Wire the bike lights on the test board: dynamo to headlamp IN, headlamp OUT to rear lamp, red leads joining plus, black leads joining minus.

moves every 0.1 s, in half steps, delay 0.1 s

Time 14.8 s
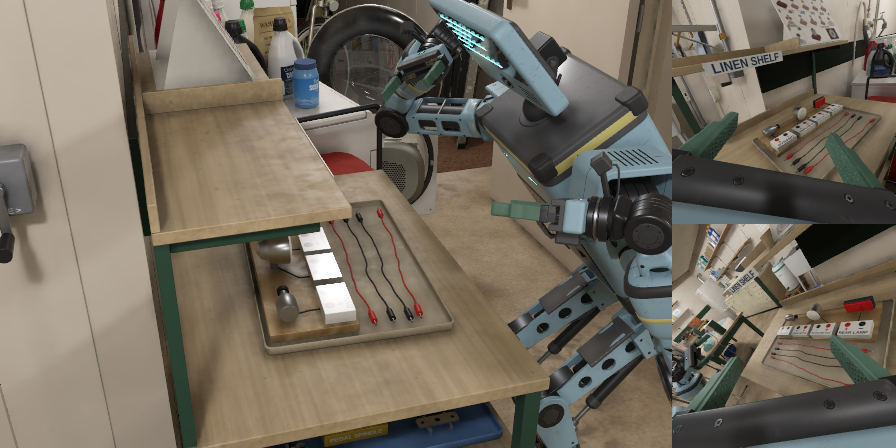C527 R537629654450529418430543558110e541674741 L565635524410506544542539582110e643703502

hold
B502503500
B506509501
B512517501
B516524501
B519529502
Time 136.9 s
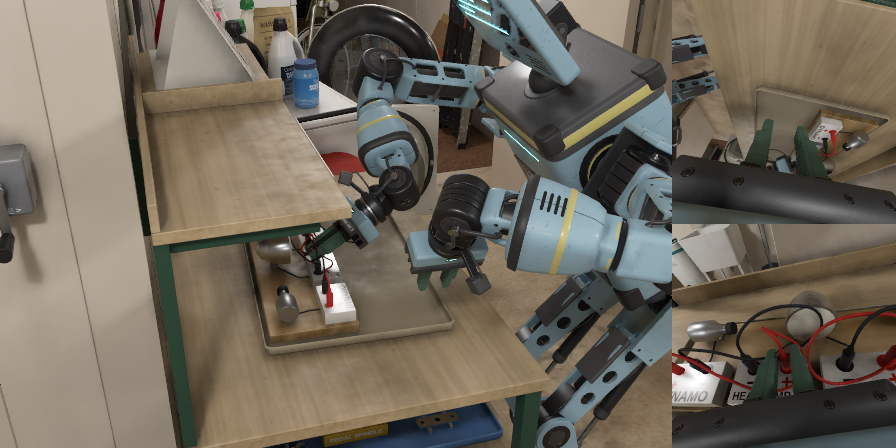C527 R487686578419550469464500593016e524624664 L538666516491587549402500481028e617629470

R500498500500500500484
hold
R500500500
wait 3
R500504500
R500508500
R500514500500500498500
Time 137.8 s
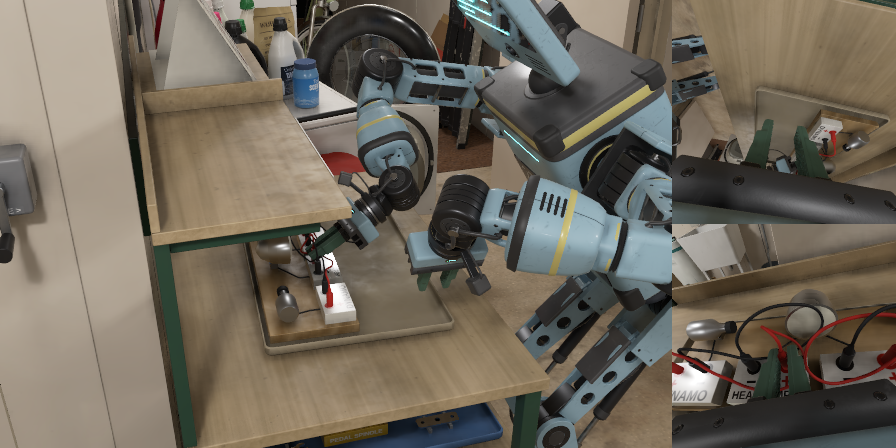C527 R487686578419550469464500593010e524625664 L538666516490587549402500481028e617629470

R500520500502500496500
R500524500503500494500
R500526500
hold
hold
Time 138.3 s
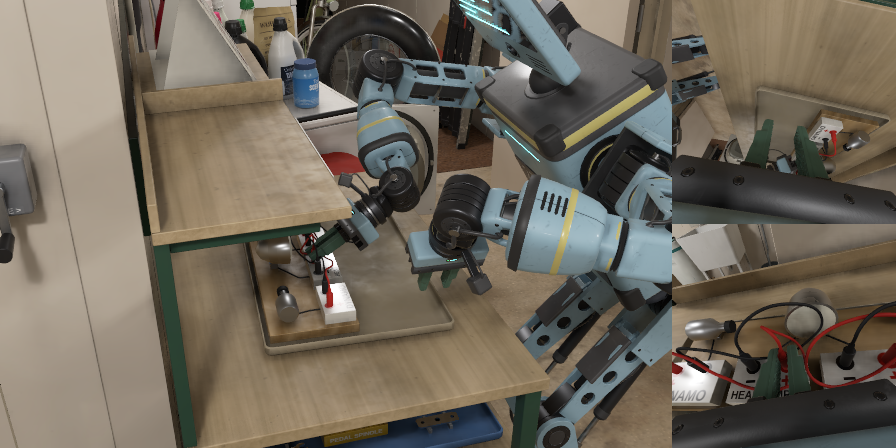C527 R487687578419550469465500594010e523625664 L538666516490587549402500481028e617629470

R500520500
R500514500501498496500
R500508500500498498500
R500502500500500500500
hold
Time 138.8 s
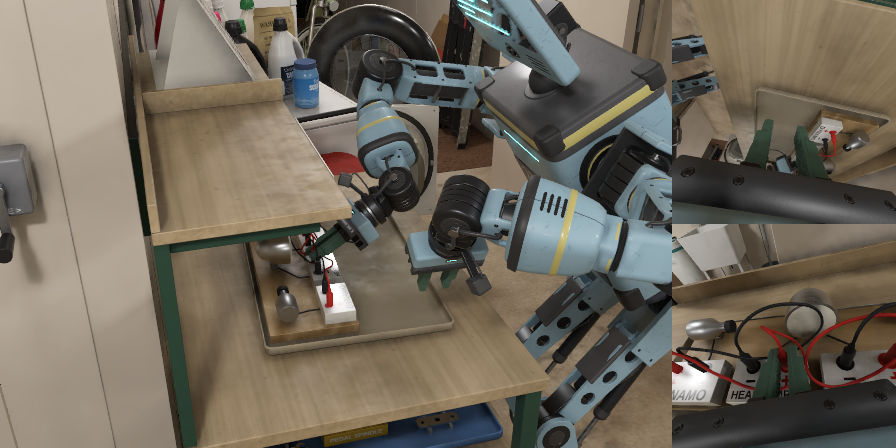C527 R487687578419550469464500593010e523625664 L538666516490587549402500481028e617629470

hold
R500498500
R500496500
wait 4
R500494500
R500492500
hold
hold
R502492502500500502518
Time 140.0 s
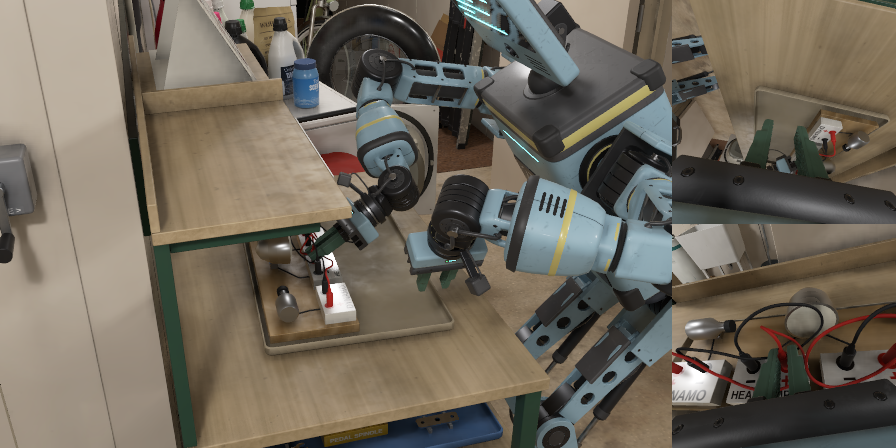C527 R487687578420551469464500593010e523625664 L538666516491587549402500481028e617629470

hold
hold
R502506500
R506500501500502498500
R513490506499504496500
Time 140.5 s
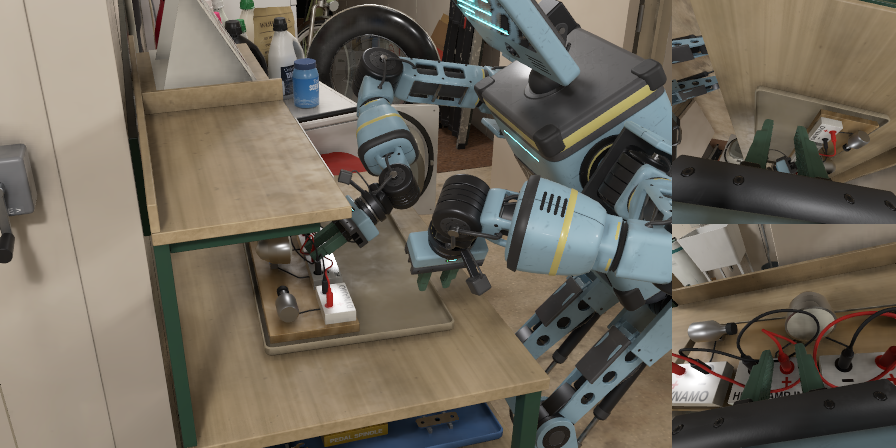C527 R487685578419550469465500594028e524624664 L538666516490587549402500481028e617629470

R528474514495508491500
R545458524492512485500e507464521
R550454537488518480500
R542464548487522476500
R529474556485524474500
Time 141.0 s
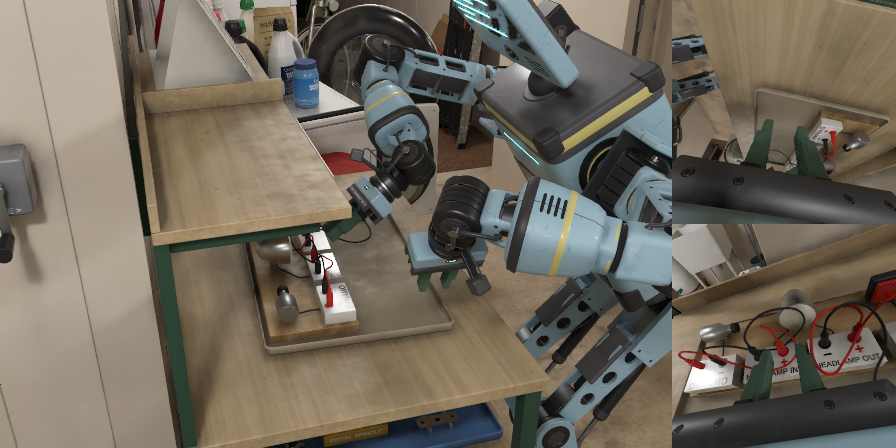C527 R496677584423558474476511596028e525618669 L538666516490587549402500481028e617630470

R518486561485524474500
R512490564485524472500 L499502508
R508494564485524472500 L496502518
R506498563485524474500 L493500539
R506500563485524474500e509506568 L488502565
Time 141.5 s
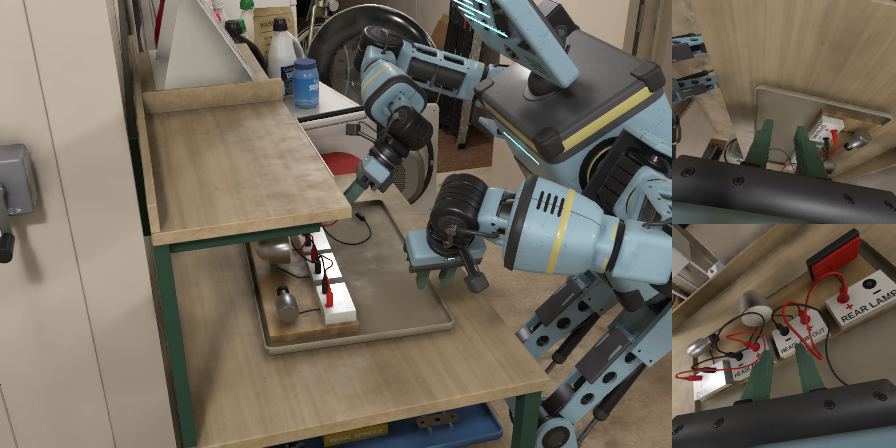C527 R500673601435573481502527596028e525617685 L537666518490587549402500481028e616630470

R506498563485524474500e513504568 L483502587
R506496563485524474500e517504571 L481502598
R506496561485524472500 L481502602
R506498561485524472500 L480504604e436470528
R506498561485524474500 L479504604e431472533
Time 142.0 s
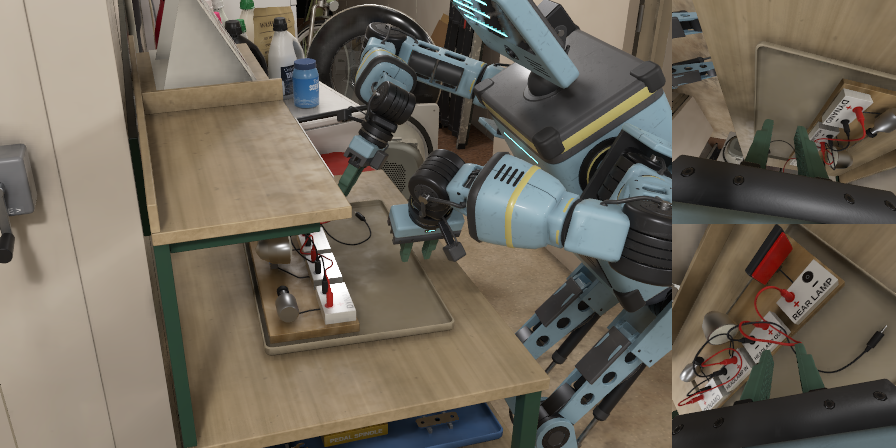C527 R502672618451585482531536588028e529619703 L532667543490587549402500481028e604625474

R508496562485524474500 L480502604e430470539
R508496562485522474500 L481502602e430472545
R508496560485522474500 L479502602e429472551
R506496559485524472500 L479502604e428476557
R506494559485524472500 L481502602e431476564
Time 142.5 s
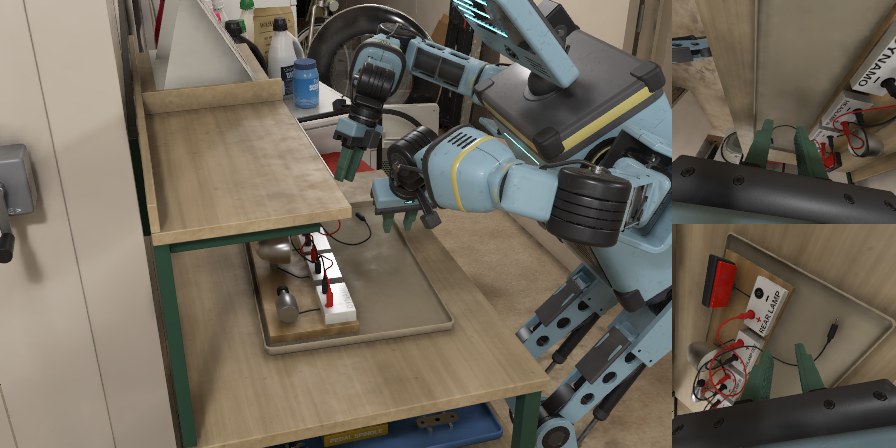C527 R503671635469592478558537573028e537623721 L526667571490587549402500481028e585617485

R506494561485524472500 L481504602e435478568
R508492560485524474500 L479502604e438476575
R506494559485524474500 L479504604e439484579
R507494557485522474500 L479506602e445488582
R507492557485522472500 L479514600e449494586
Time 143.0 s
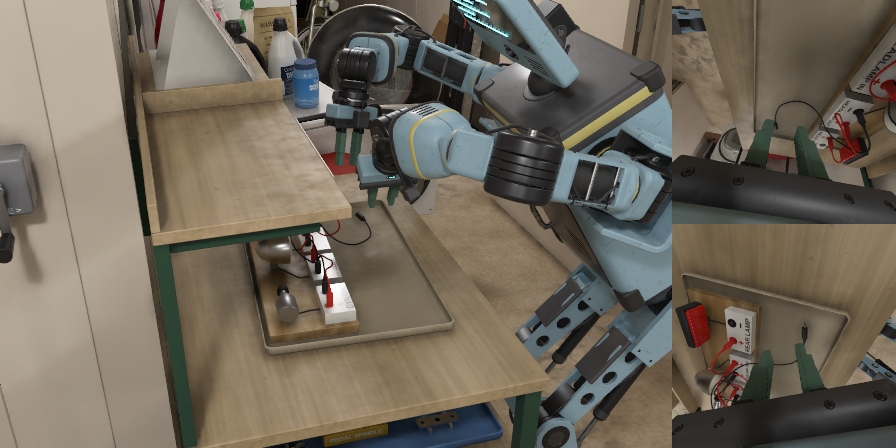C527 R505669651487594470580528553028e547628734 L521668600490587549402500481028e567611505

R506492559485524472500 L481522598e453502585
R506492559485524474500 L482534596e455512587
R507492557485524474500 L482546592e459520585
R505492555485522474500 L483556583e465524580
R506492551487520476500 L485560569e473528569
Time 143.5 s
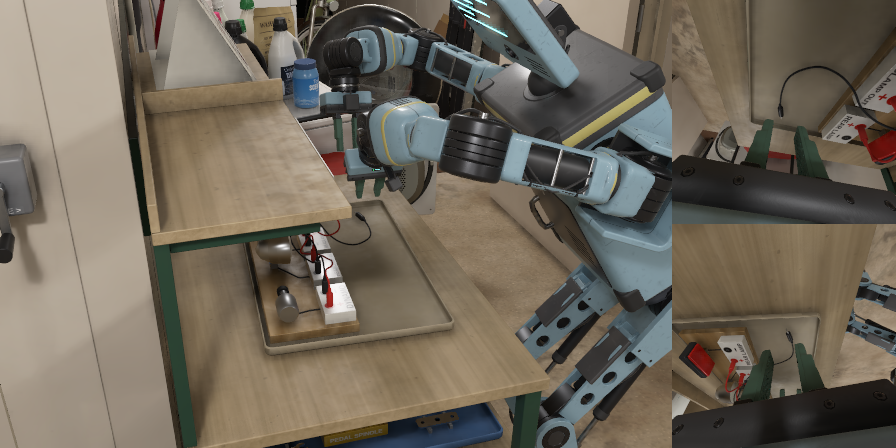C527 R506667667503590457595511530028e557632744 L515677626491587549402500481028e554612529

R505494541490516481500 L489552551e479530554
R502496529494512487500 L494536533e487520537
R500498514497506494500 L496520518
hold
R500500500
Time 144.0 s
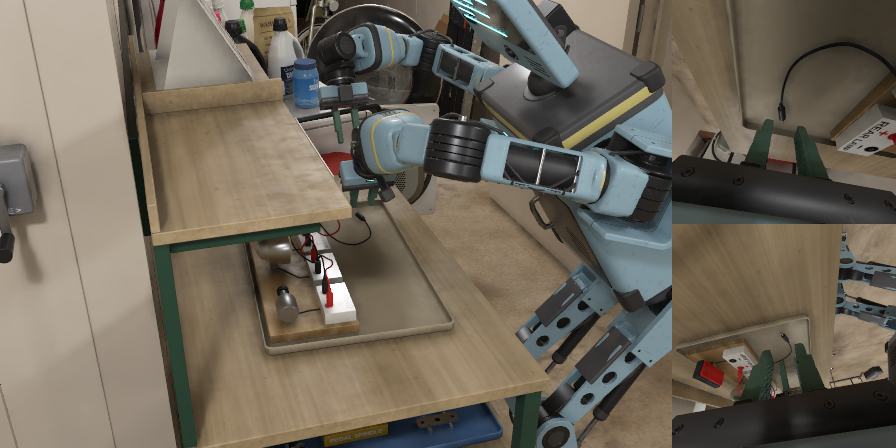C527 R507665676509586450598500519028e563634748 L513687637490587549402500481028e549618542

hold
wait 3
R498502500
hold
R500502500500502498500
hold
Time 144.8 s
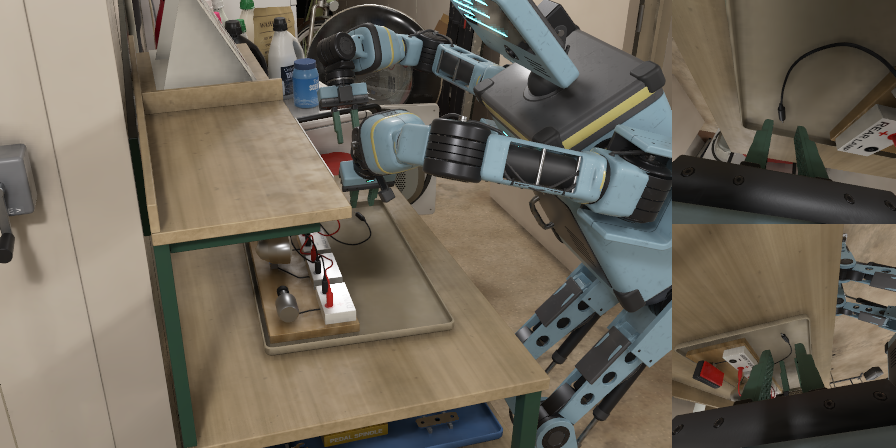C527 R507666675509587451598501520028e563634748 L513687636490587549402500481028e549618542

R500500500500500500500
hold
L502504502500496498500
L501510506500492498500
L503518510500484500500
L502524514500476500500
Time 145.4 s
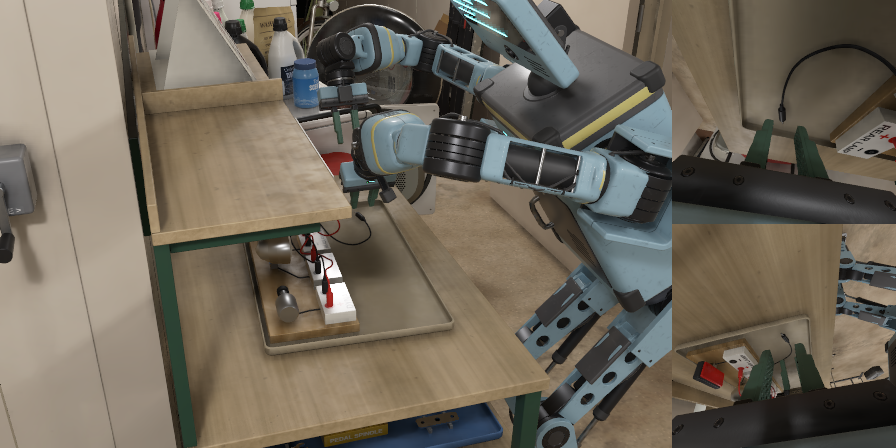C527 R507666675509586451598500519028e562634748 L513688637490587549402500478028e549618542

L502530518500472500500
L501534520500474500500e508472549
L499534520500482500500e504486547
L496532518
L494524511500498500500
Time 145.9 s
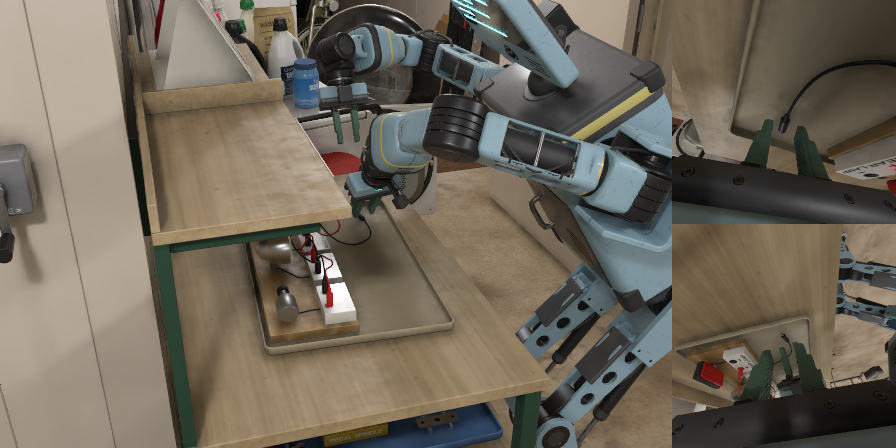C527 R507666675509586451598500519028e562634748 L514696642479587545409500458028e550613553

L495514507
L498506504
hold
hold
L500506502500500500472
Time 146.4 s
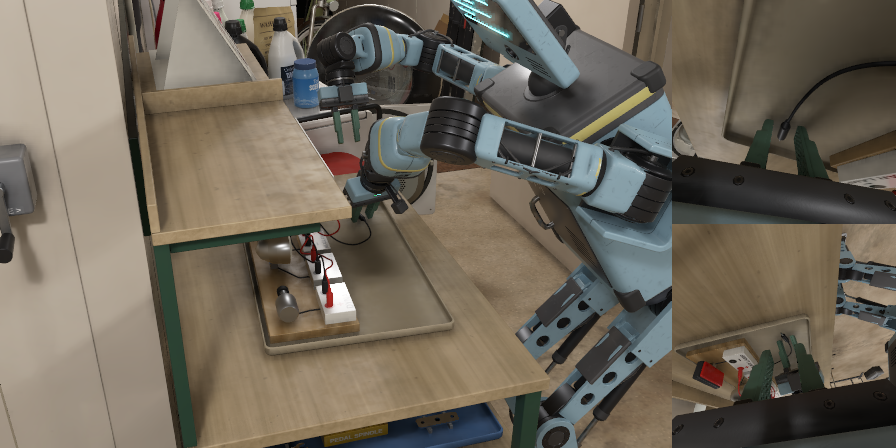C527 R507666675509587451598500519028e562634748 L513699643478587545410500457028e549615555

hold
hold
hold
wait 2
Le495514495
Le490530483
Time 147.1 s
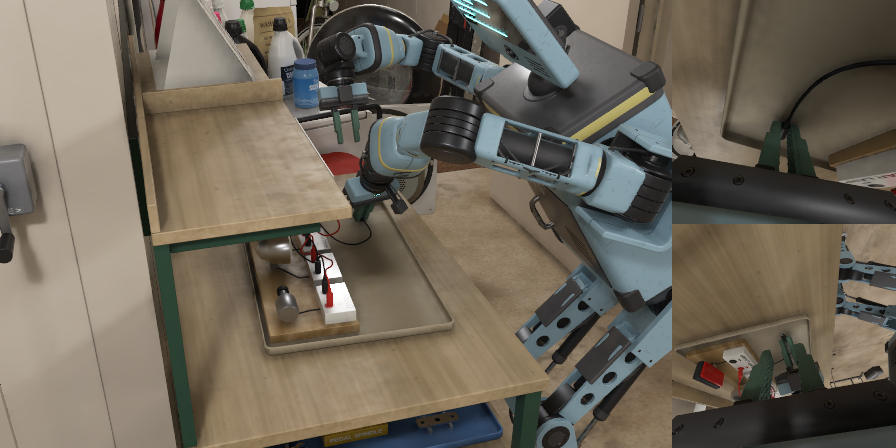C527 R507666675509587451598500519028e562634748 L512699643478586545410499457010e549615555

Le485550472
L504506502e485556472
Le487558476
Re500498500 Le489560478
L502496502500502500500e494542481
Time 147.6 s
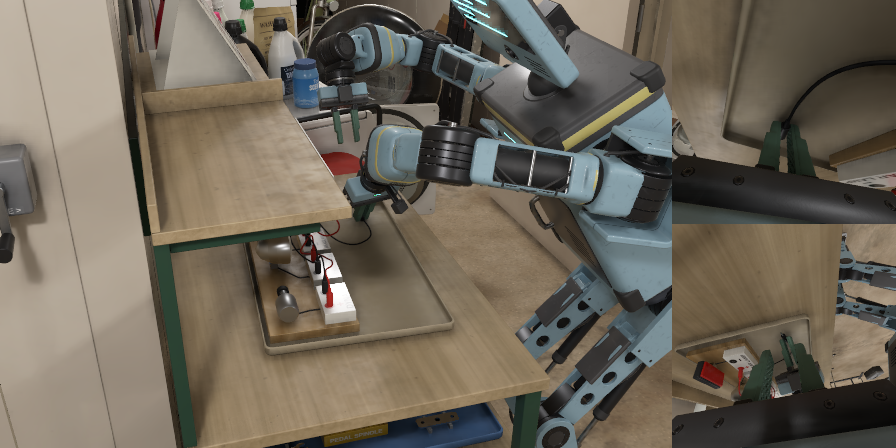C527 R507666675509586451598500519028e563634748 L512699643478586545410499457010e546626549

L502484500498504500500
L499470496494508503500
L495460491487514508500
L489462489480520514500
L485474490478522515500
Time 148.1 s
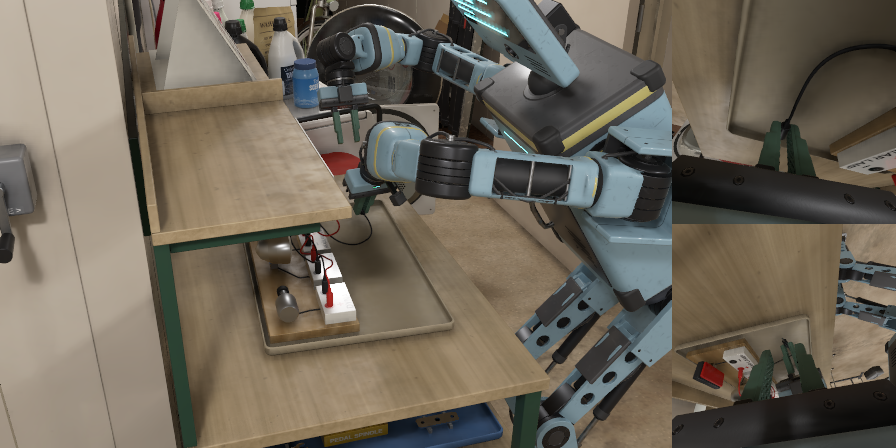C527 R507666675509586451598500519028e563634748 L512694643478588542407495462010e546628548

L485484492478524515500
L485486492476524517500
L483486492476524517500
L485488494476524517500
L483488494476524517500
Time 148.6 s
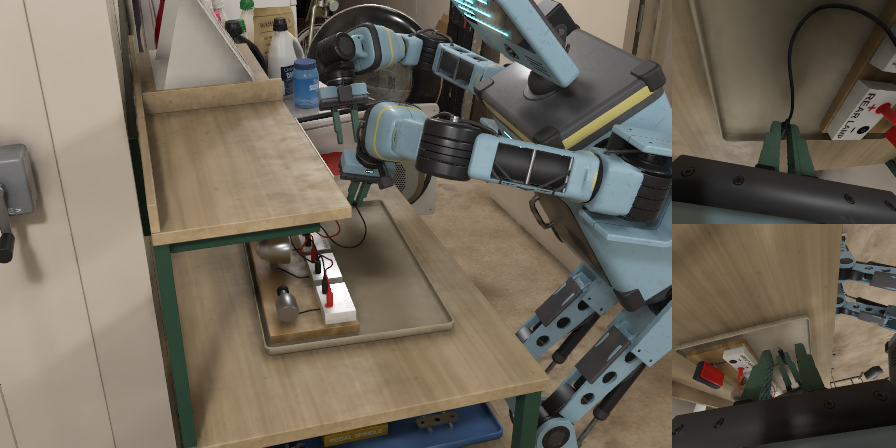C527 R507666675509587451598500519028e563634748 L508689640473592528404475487010e547622553

L485488494476524515500
L485490494478524515500
L485490494478524517500e500504514
L485490494476524517500e494524511
L486490496476524515500e493532511
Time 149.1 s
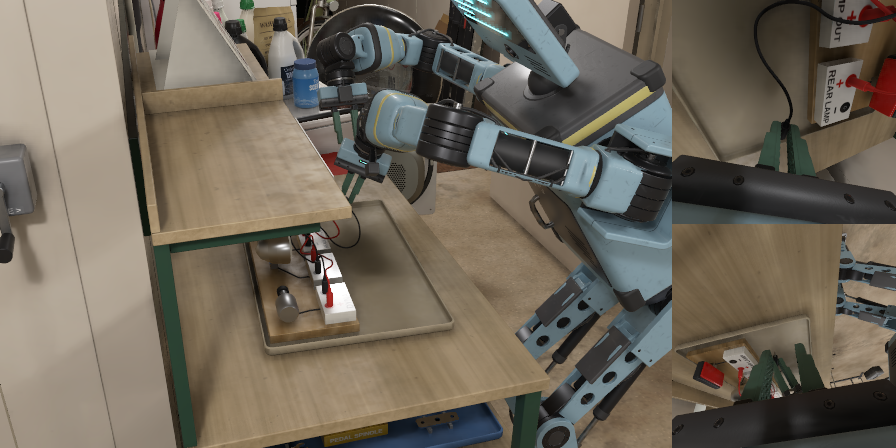C527 R507666675509587451598500519028e563634748 L504686639463592515409461516010e548619559

R500500500 L486488498478524515500e495526507
L486490496478524517500e495526505
L486492496476524517500e495530509
L486492498476524517500e495530507
Re500498500 L486492498476524517500e497528508
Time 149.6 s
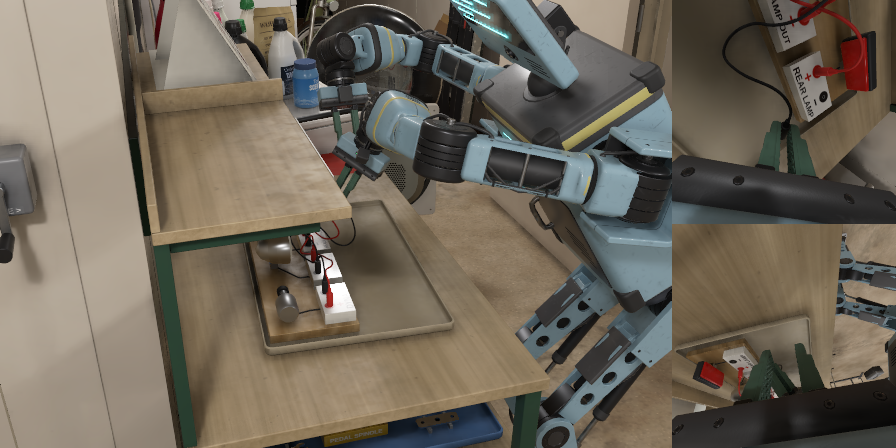C527 R507666675509586451598500519028e563634748 L500683637452588504422456544010e547627561

L488494498478524515500e497526506
L490494499478524515500e498522504
L490492497476524517500e500518502
Re500500500 L490494499476524517500e500512502
L488492498478524517500
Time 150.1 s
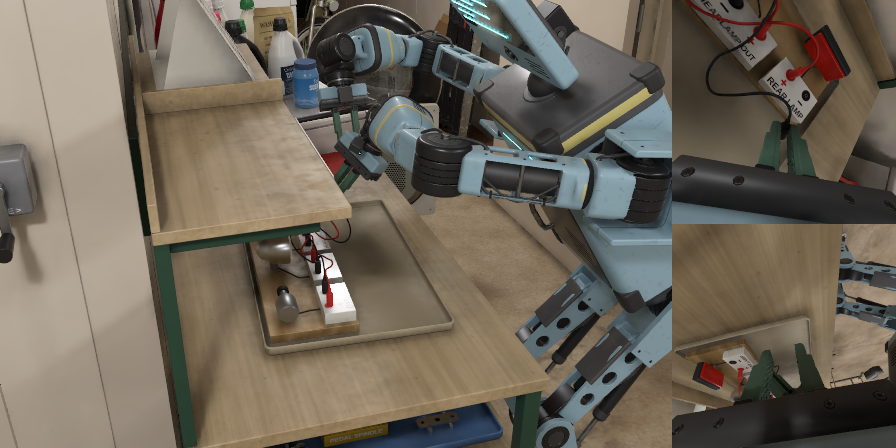C527 R507666675510587451598500519028e563634748 L497681637440580497442459570010e546634563

L490502497476524515500e500504500
Re502502500 L490492499476524515500e501506496
L492498499478524515500e499508496
L492500499478524517500e499498492
Re500496500 L490494499478524517500e501482494
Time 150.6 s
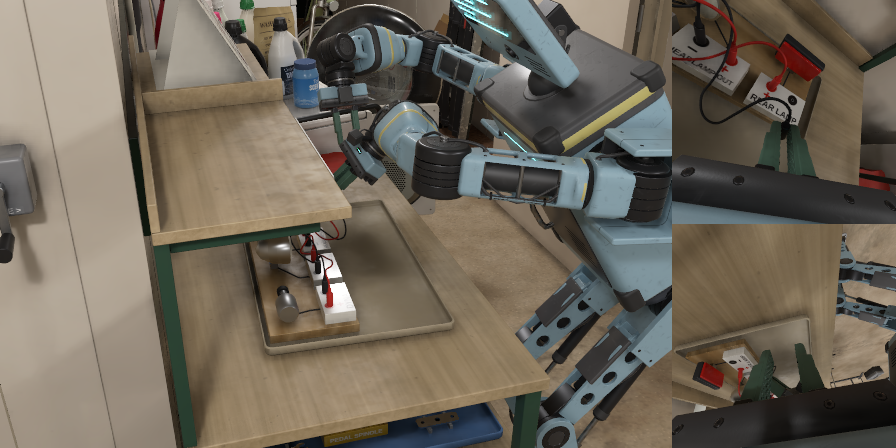C527 R507666675510587451598500519028e562635748 L495680636428570496465469589010e546635563

L492500497476524515500
L492498497476524515500
L494502497476524515500
L494500499478524515500
L494502499480522514500
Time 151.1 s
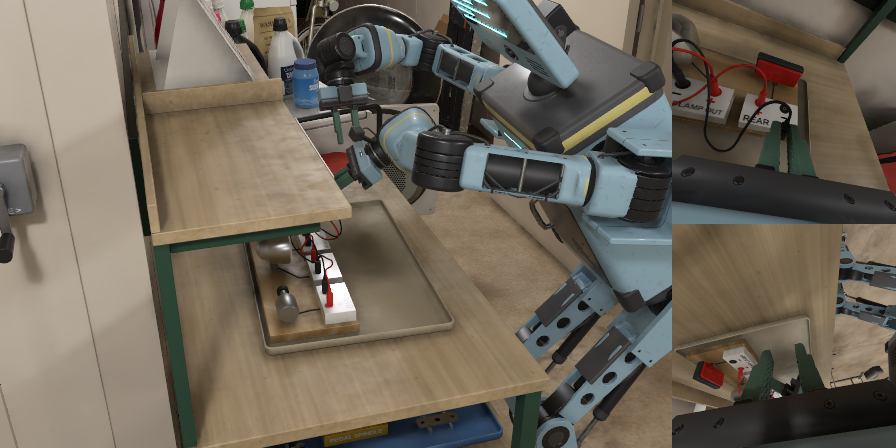C527 R507666675509586451598500519028e563634748 L492679636418557499490487599010e546631561

L496502498485516510500
L498500498489510507500
L498500500494506503500
hold
hold
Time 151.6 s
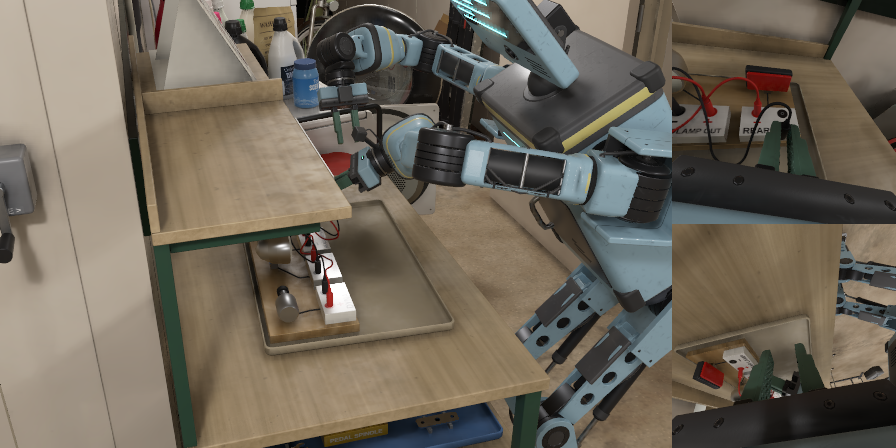C527 R507666675509586451598500519028e563634748 L491679636414550504504500600010e546629560

L498500500
L490500499
L478502501
L460502501
L445504501
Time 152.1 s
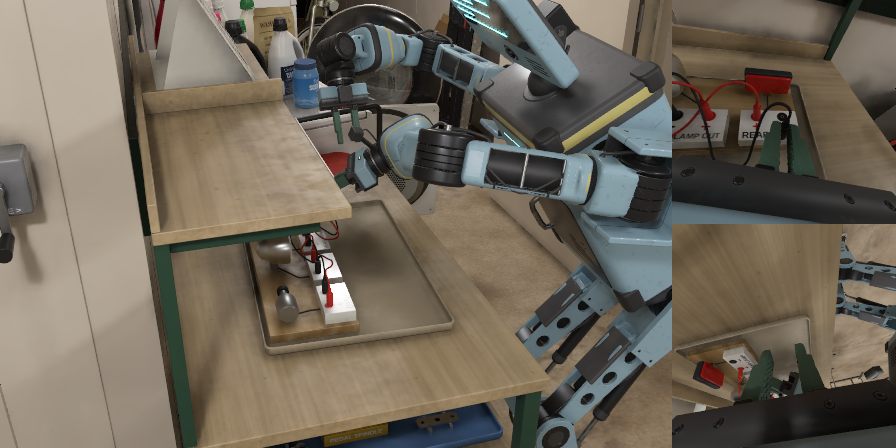C527 R507666675509586451598500519028e563634748 L489679635414550504504500600010e546629560

L445506501
L455508502502502502500
L475512503e496530501
L492514501e496530498
L498514500500500500500e498522500
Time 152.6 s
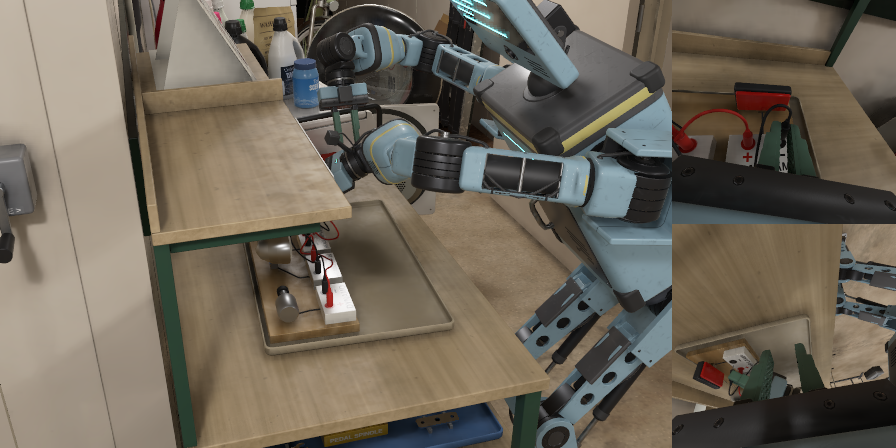C527 R507666675509587451598500519028e562635748 L477682636413550504505500600010e546634562

L500510500e500508502
L502512500
L500508500
hold
hold
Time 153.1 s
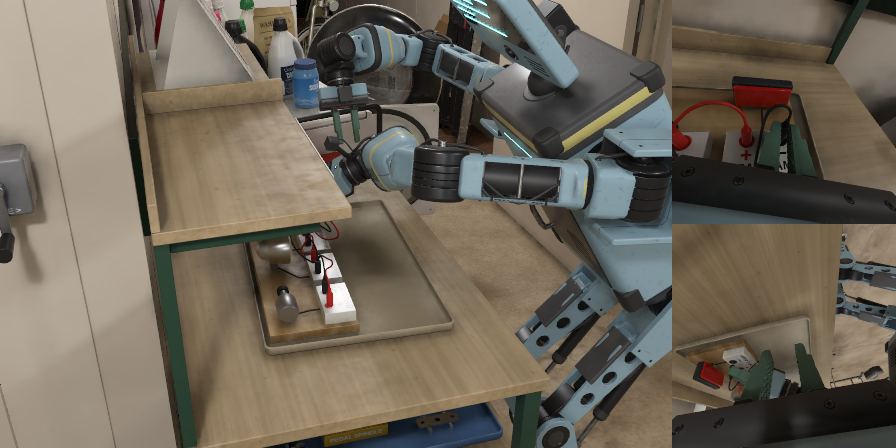C527 R507666675509586451598500519028e563634748 L477684636413549504505500600010e545637562

hold
L502508500
L502512500
L502518498499500496500
L502522498
L502524498
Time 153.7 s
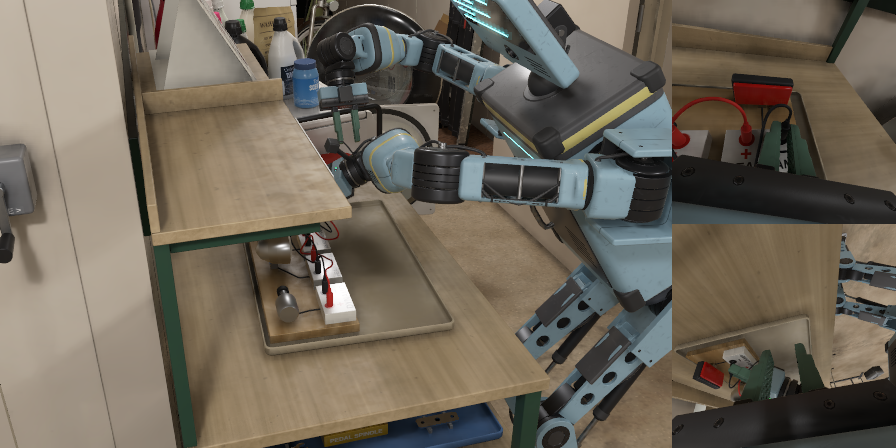C527 R507666675509586451598500519028e563634748 L477685636413549505505500600010e545638562

L502528498499500494500
L502530498
L502532498
L502528498
L502524498
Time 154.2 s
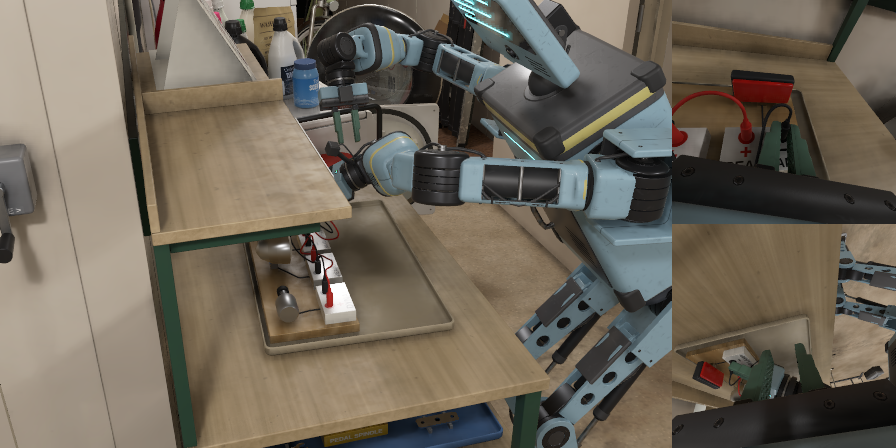C527 R507666675509587451598500519028e563634748 L477687636413549505505500600010e545639562

L502518498
L502512498
L502504498501498496500
L502498498
L502498498500500498500
hold
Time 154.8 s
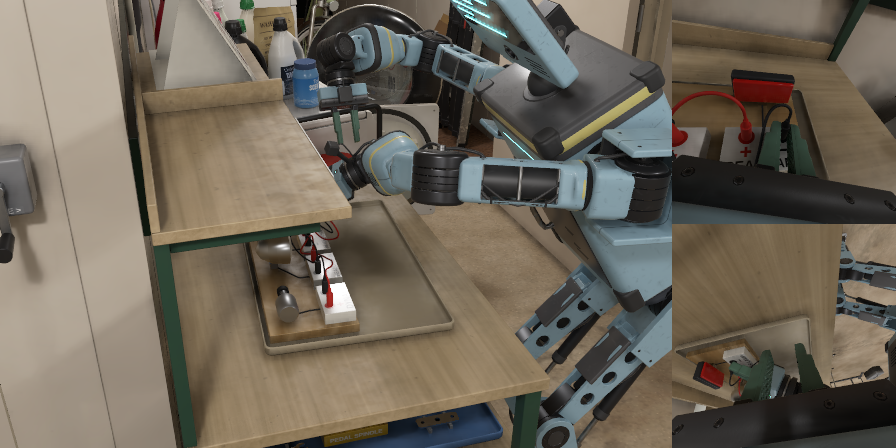C527 R507666676509586451598500519028e563634748 L477687636413550504505500600010e545639562

hold
L502498498500500500518
hold
hold
hold
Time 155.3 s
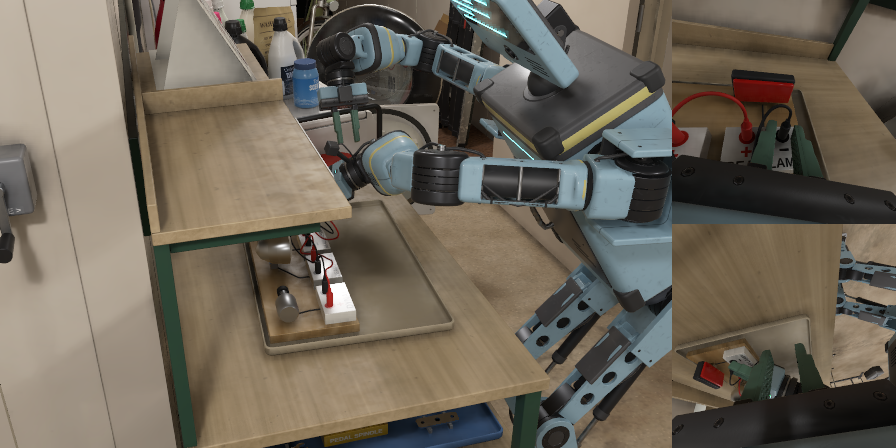C527 R507666675509586451598500519028e563634748 L477687636413550505505500600027e545639562

L504496501
L512488500
L525476497
L541460495500498500500
L555448493499494496500
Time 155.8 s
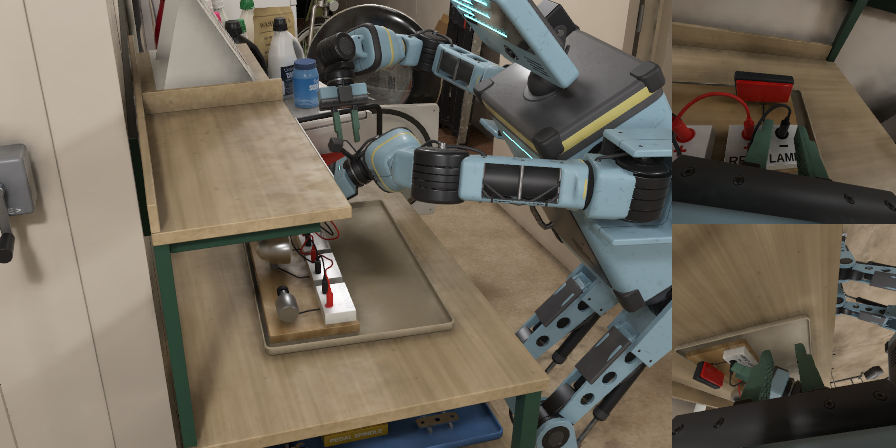C527 R507666675509586451598500519028e563634748 L480684635413550505505500600028e545637560

L566442486499490492500
L573442481500486488500
L576442475500480486500
L572446475500478486500e508460501
L566454476500480486500e508464501
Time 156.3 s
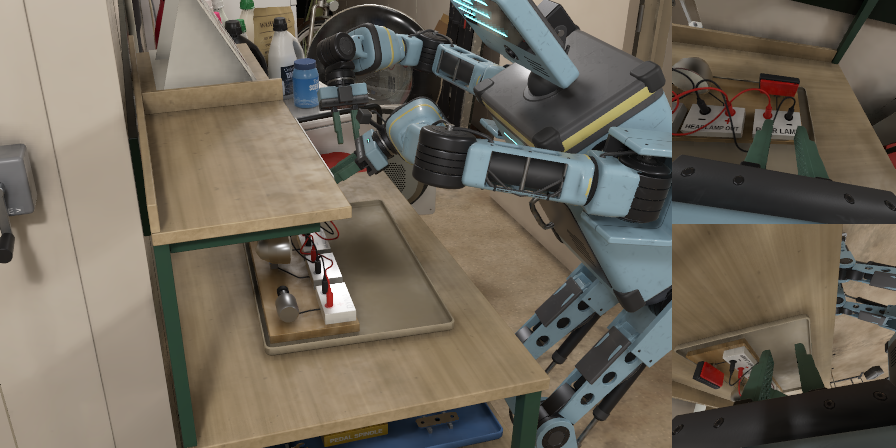C527 R507666675509586451598500519028e563634748 L498669631418556496495499600028e546627558

L551464480502482486500
L534476486501486490500
L519488492499492494500
hold
hold
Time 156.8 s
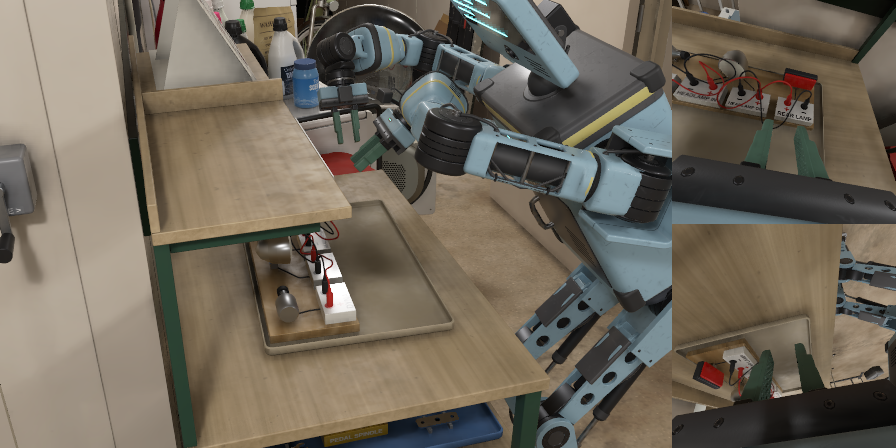C527 R507666675509586451598500519028e563634748 L510660627425564486481500598028e548621558

hold
L500500500
hold
hold
hold
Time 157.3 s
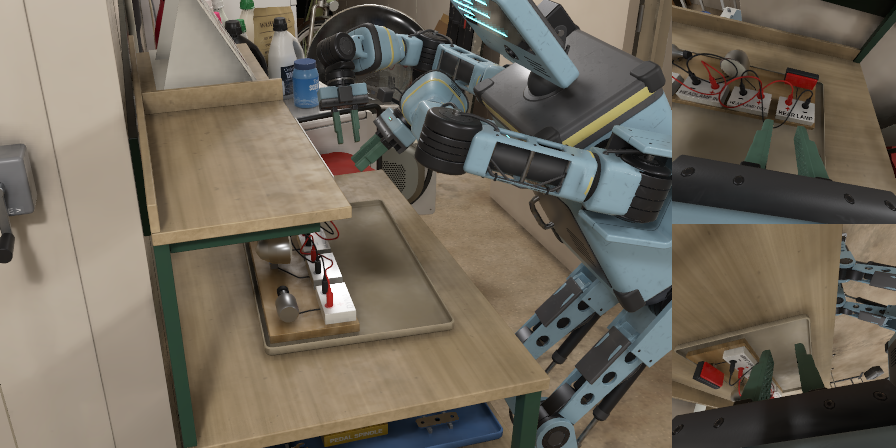C527 R507666675509586451598500519028e563634748 L510660627425564485481500598028e548621558

hold
hold
hold
hold
hold
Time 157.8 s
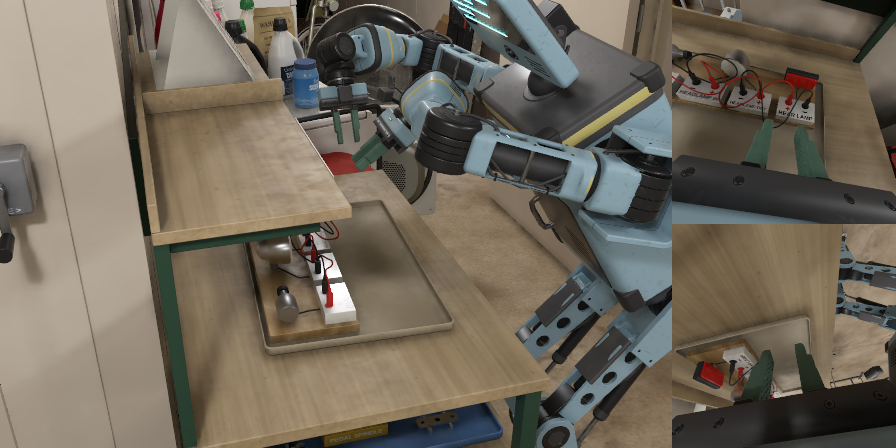C527 R507666675509586451598500519028e563634748 L510660627425564485481500598028e548621558

done
